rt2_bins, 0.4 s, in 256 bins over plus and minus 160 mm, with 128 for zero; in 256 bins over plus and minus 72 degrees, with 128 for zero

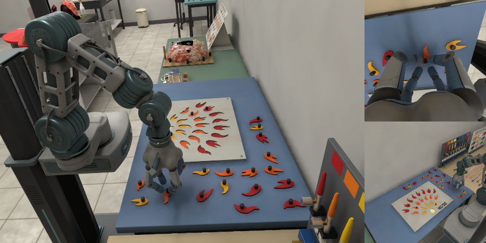R 347 -227 42, -1 0 -100, -61 79 1, 25, tips 0 -22 157, 22 0 157, 0 22 158, -22 0 157. Base. Camera 459 -831 642, -7 84 -53, 100 2 -9

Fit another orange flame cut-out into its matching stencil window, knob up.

0 127 129 118 128 128 128 231 128 132 128 125 128 128 128 124 128 131 128 128 128 128 128
